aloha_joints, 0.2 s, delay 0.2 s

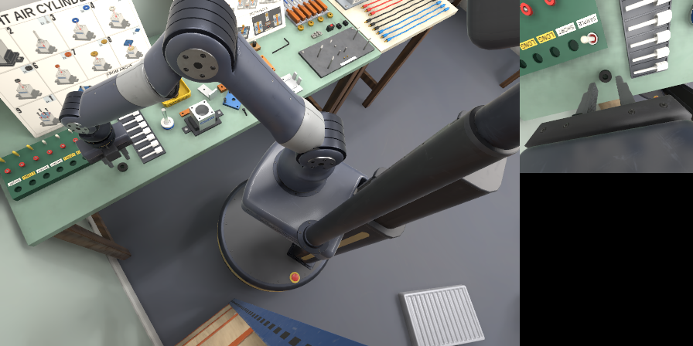R joints -30 50 76 0 53 53, 507 258 855, 1 0 -100, -39 -92 0, 36. Torso joints 491. Base. Camera 76 396 1608, 10 -40 -91, -85 -52 13
[-0.525, 0.877, 1.327, -0.006, 0.933, 0.926, 0.33, 0.491, 0.000, 0.000, 0.000]

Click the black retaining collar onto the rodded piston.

[-0.527, 0.908, 1.328, -0.002, 0.895, 0.926, 0.33, 0.491, 0.000, 0.000, 0.000]
